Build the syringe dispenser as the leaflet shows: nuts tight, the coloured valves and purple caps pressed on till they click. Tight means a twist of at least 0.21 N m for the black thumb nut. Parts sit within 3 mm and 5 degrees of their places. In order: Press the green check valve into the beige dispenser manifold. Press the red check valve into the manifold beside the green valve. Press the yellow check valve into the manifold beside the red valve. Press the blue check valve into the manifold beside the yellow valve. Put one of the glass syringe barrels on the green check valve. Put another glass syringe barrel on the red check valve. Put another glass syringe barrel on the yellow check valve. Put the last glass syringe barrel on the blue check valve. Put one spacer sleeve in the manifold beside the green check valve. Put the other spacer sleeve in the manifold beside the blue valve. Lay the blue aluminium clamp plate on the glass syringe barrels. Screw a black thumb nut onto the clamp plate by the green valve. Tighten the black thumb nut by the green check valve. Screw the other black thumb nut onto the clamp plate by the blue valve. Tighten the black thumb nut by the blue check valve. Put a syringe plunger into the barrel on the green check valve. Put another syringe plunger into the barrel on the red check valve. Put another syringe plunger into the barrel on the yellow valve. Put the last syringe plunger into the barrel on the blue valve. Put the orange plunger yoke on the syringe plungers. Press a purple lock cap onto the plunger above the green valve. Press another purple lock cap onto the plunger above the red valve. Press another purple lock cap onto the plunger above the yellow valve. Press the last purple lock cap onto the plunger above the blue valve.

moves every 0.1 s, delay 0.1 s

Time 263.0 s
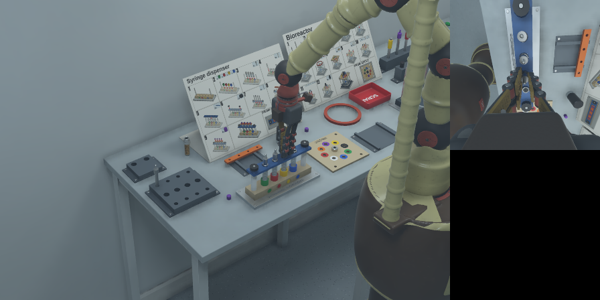C537 R543833697500600500441500581013e606686665

hold
hold
hold
hold
hold
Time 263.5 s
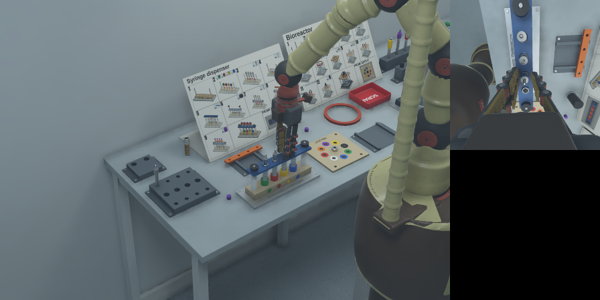C537 R543833697500600500441500581028e606686665

R501487500
R501474500
R498465499
R493465498
R477473497
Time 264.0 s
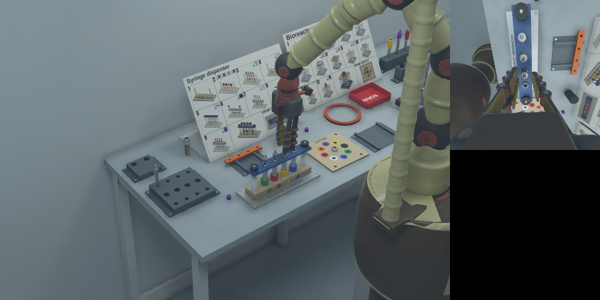C537 R543823697500600500441500581028e612682662

R463484496
R452495495
R447501494
R446503493
R447503493
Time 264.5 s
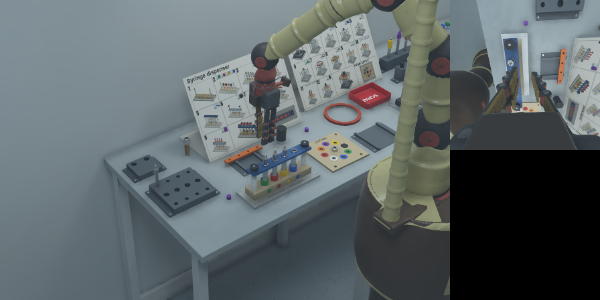C537 R520818695501600500442501581028e597687664

R447503493
R446503493
R446503494
R445503494
R446504494
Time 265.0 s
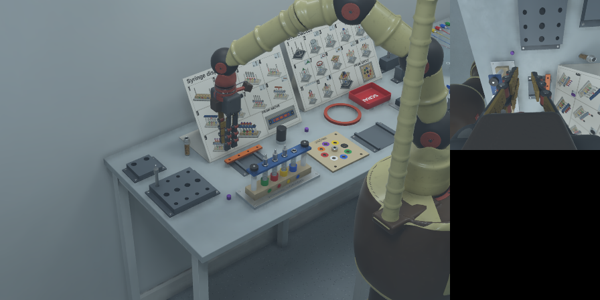C537 R492820691501600500441501581028e576699666

R446503493
R446503493
R446503493
R446504494
R447505494
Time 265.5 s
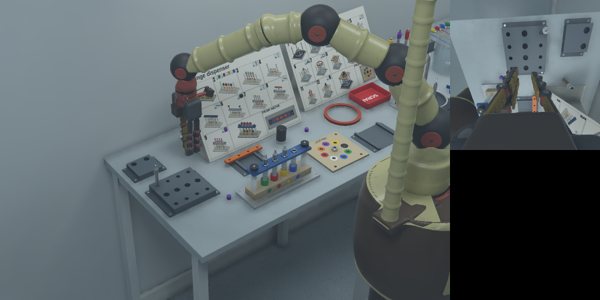C537 R463823688501600500441501581028e556716667

R451510494
R459515495
R474518497
R488517499
R498509500
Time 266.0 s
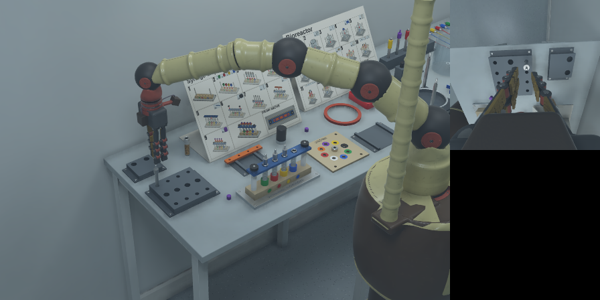C537 R441830686501600500441501581028e542737667

R502501500
hold
hold
hold
hold
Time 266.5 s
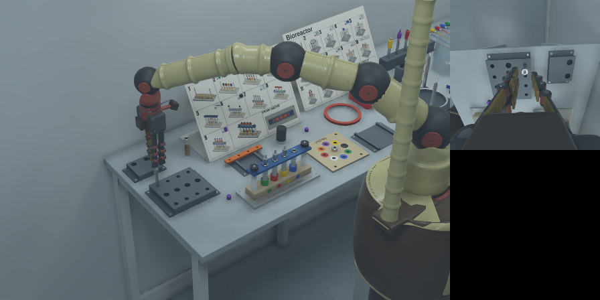C537 R441832686500600500441500581028e542737667

R503506499
R503514499
R503521499
R501520500
R502516500
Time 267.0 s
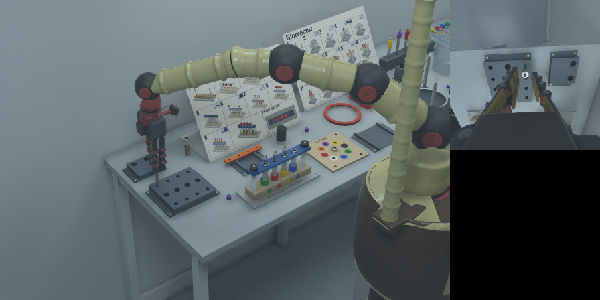C537 R441839686500600500441500581028e541741667

R503511500
R503504499
hold
hold
R502497500500500500472
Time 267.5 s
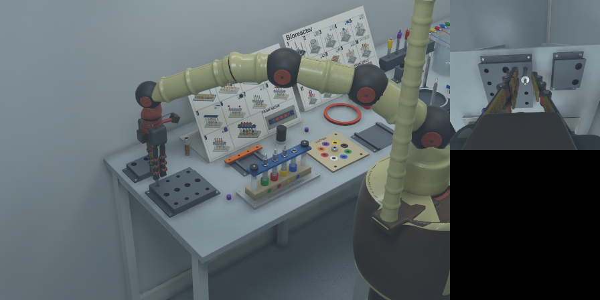C537 R441843686500600500441500581028e541742667

hold
hold
hold
hold
hold
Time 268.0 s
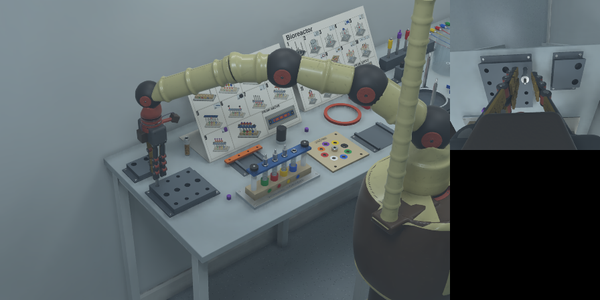C537 R441843686500600500441500581026e541742667

hold
hold
hold
hold
hold
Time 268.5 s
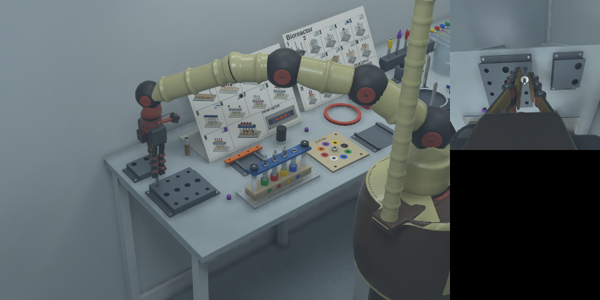C537 R441843686500600500441500581013e541742667

hold
hold
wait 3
R502487499
R503476499
R509463500
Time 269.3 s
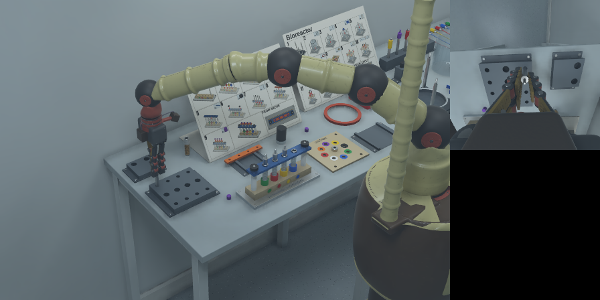C537 R441839686500600500441500581013e541739667

R518460502
R531461505
R543467507
R552475508
R555480509
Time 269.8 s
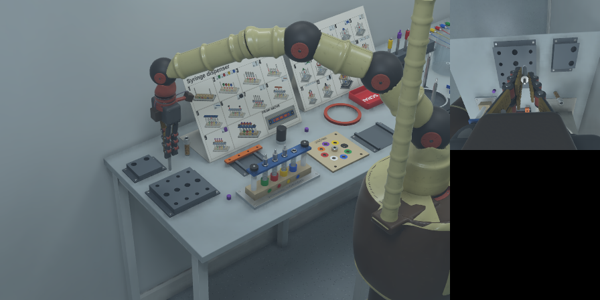C537 R458823688499600500441499581013e556717667

R556484508
R555484509
R556485509
R556485508
R556485508
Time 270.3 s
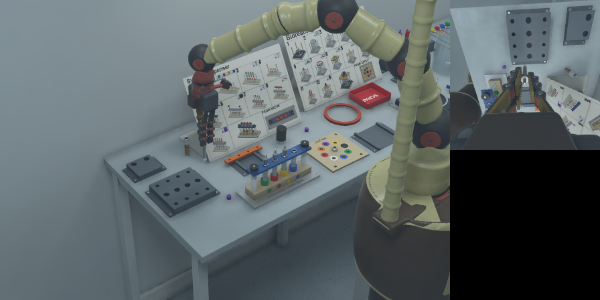C537 R486815693499600500441499581013e577698666

R556484509
R556485509
R556485509
R556485509
R556485509
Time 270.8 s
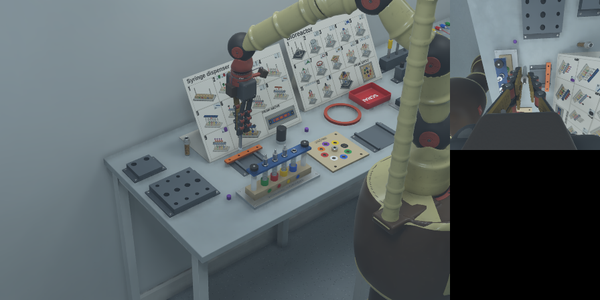C537 R514808697499600500441499581013e599685664

R556485509
R556486509
R556491509
R555498508
R547510507
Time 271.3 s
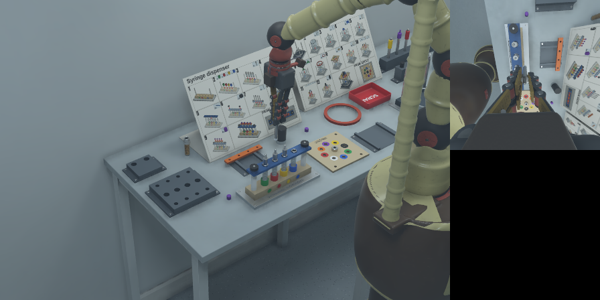C537 R542804701499600500441500581013e620678659

R537520506
R522524504
R510520501
R503511500
hold
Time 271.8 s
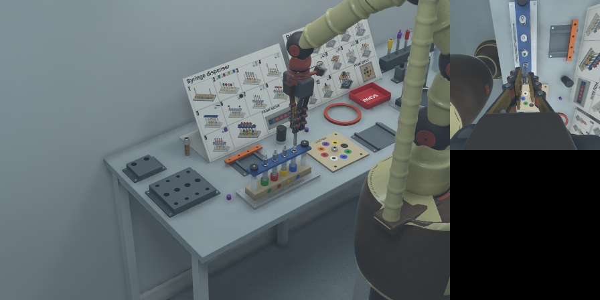C537 R552814703500600500441500581013e621679660

R503498500
hold
hold
hold
R500499500
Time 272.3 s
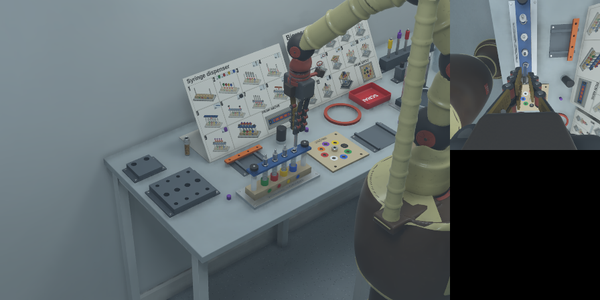C537 R552814703500600500441500581013e622679660

R500499500
hold
hold
R501502500
R500506500
R500508500
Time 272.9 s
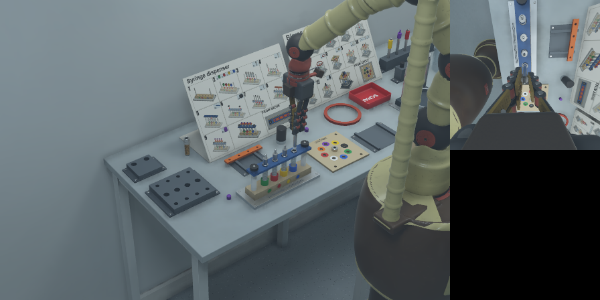C537 R552815703500600500441500581013e620680661

R501507500
hold
R502500499
hold
hold
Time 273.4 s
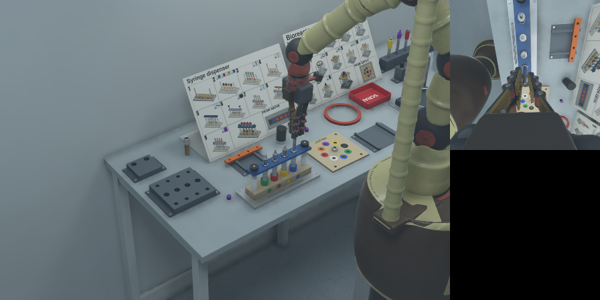C537 R552818703500600500441500581013e619680661

R502509500
R502519500
R502528500
R501528500
R502524500
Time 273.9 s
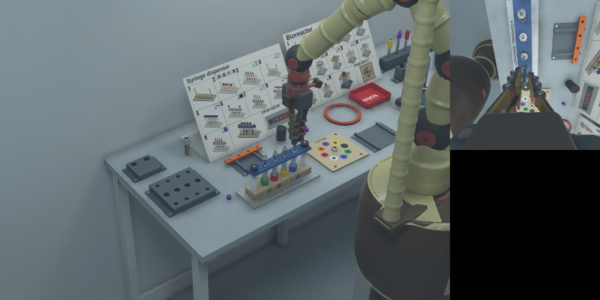C537 R552827703501600500441501581013e613684665

R502516500
R502506500
R502501499
hold
hold
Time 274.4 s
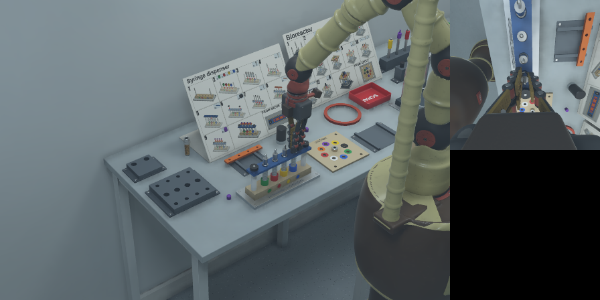C537 R552833703500600500442500581013e611685667

R502501499500500500515
hold
hold
hold
hold
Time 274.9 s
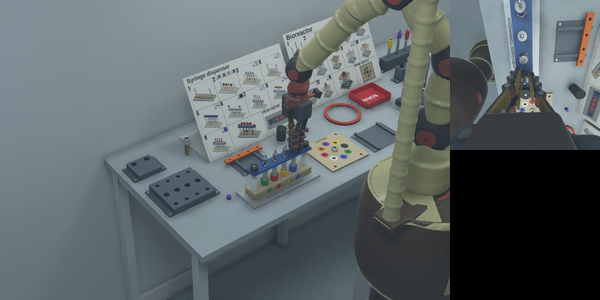C537 R552833703500600500441500581019e610685667

hold
R502497500
hold
hold
hold
R501488500
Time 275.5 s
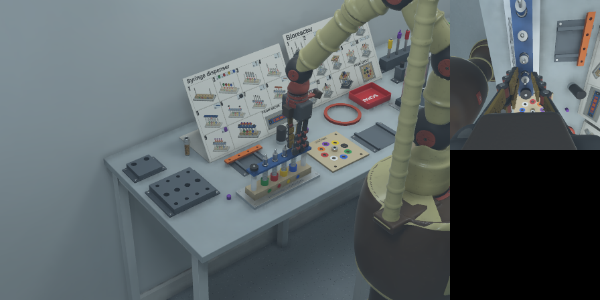C537 R552833703500600500442500581028e611685667

R500477500500500500504
R499467500
R496466500
R485476502
R473489505
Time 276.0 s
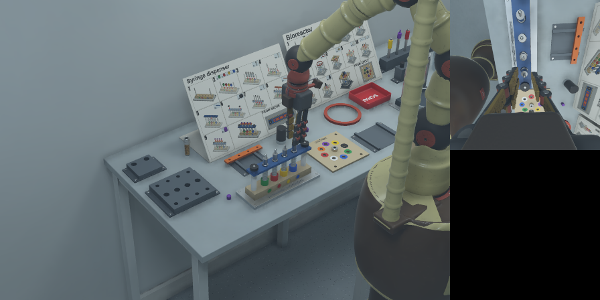C537 R550821703500600501442499581031e616681663

R463506509499499499500
R457517512
R460525517
R465529521
R472532525501499502500
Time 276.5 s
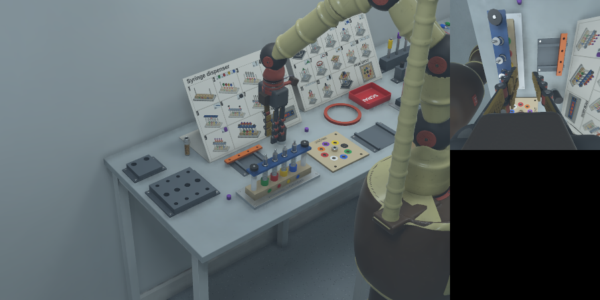C537 R530827710502600499441501581032e597690673

R475534527
R478535529
R478536530
R480534528
R483530525
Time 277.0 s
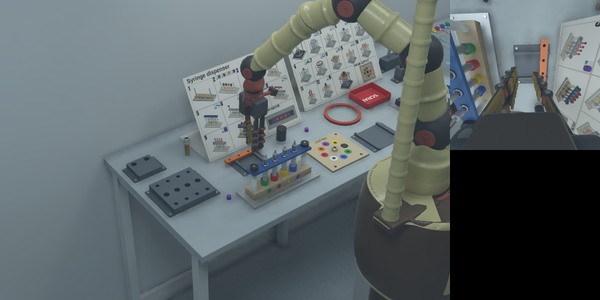C537 R517846724501600500440501580032e580706686

R488522520
R492515513
R497506507
R500501502
hold
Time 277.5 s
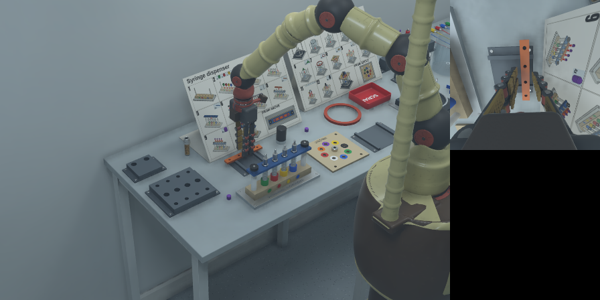C537 R512855732501600500440500580032e575713691

hold
R502506500500501500500
R502512500
R502514499500501500500
R501509500
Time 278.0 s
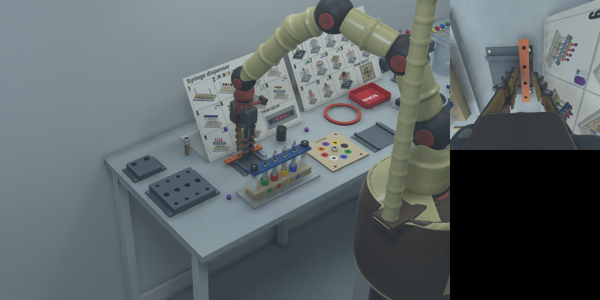C537 R512859732500600500441500581032e574716692

R502504499
hold
hold
R501498500500500500468
hold
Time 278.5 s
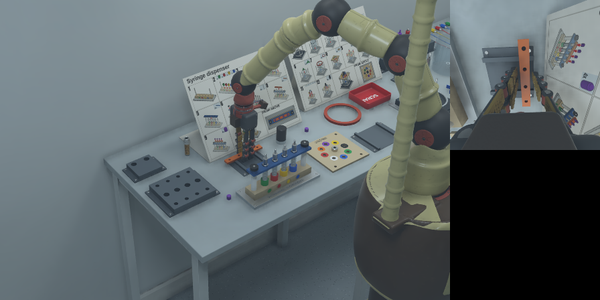C537 R512861732500600500441500581032e573716692

hold
hold
hold
hold
hold
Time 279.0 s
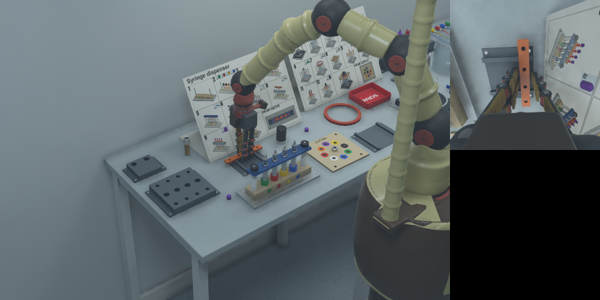C537 R512861732500600500441500581021e573716692

hold
hold
hold
hold
hold
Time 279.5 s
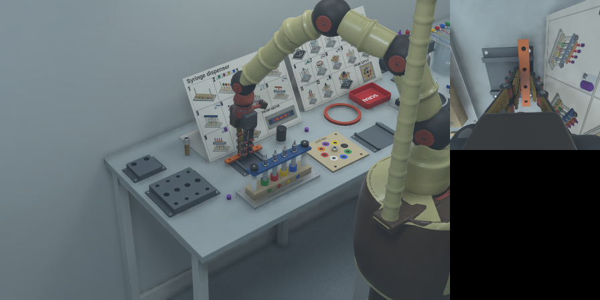C537 R512861732500600500441500581019e573716692

hold
hold
R502497499
hold
hold
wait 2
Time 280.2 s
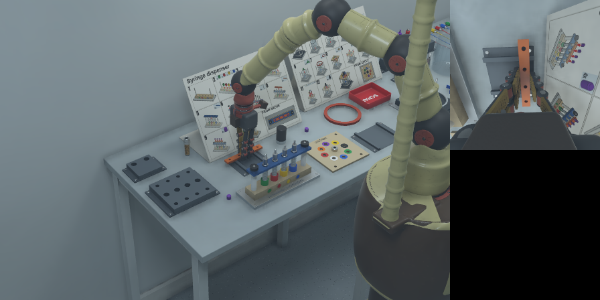C537 R512861732500600500441500581019e573716692

R502487500
R503475499
R505461495
R509455489
R514452482
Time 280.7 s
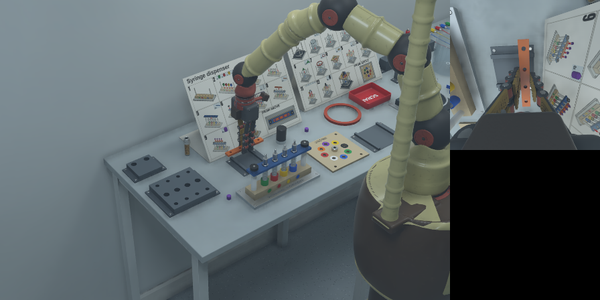C537 R513848730500600501441499581019e579707687

R519455476
R523460470
R526465467
R529470464
R530473463
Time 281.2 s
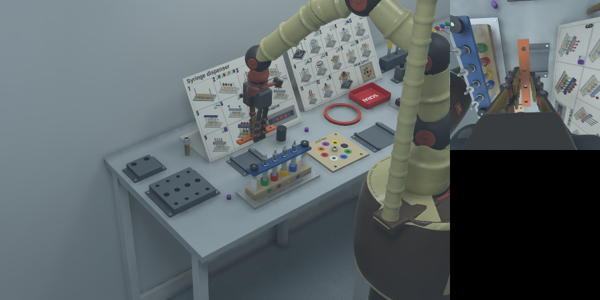C537 R525829714499600501441499581019e595691674

R530474462
R530476462
R528484465
R523493471
R515504481
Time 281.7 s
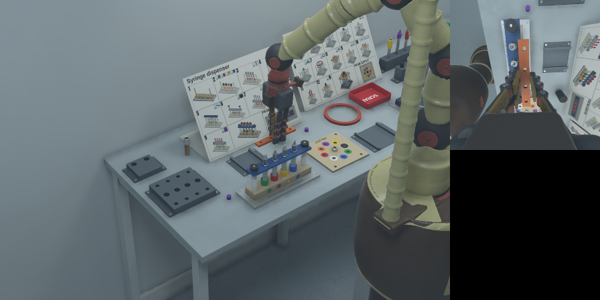C537 R538820696500600501441499581019e610683662

R508510490
R504509496
hold
hold
hold
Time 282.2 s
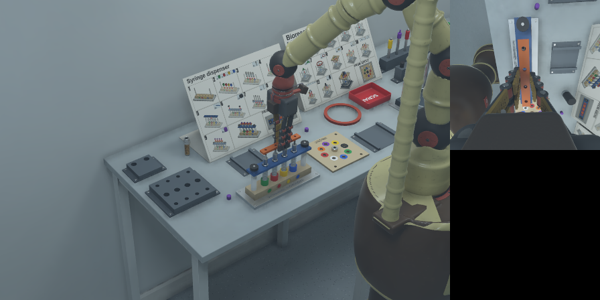C537 R540823694500600500441500581019e610683662

hold
R501503500
R501507500
R501509500
R501508500
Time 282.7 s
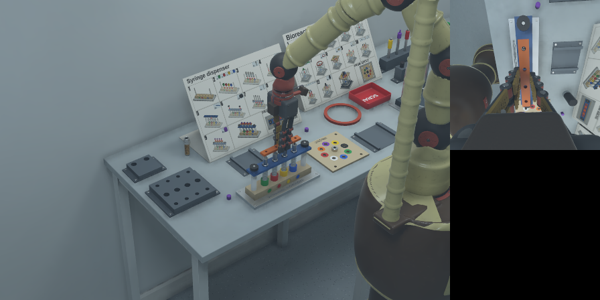C537 R540826694501600500441500581019e608684663

R502509499
R502509499
R502505500
R501501500
hold
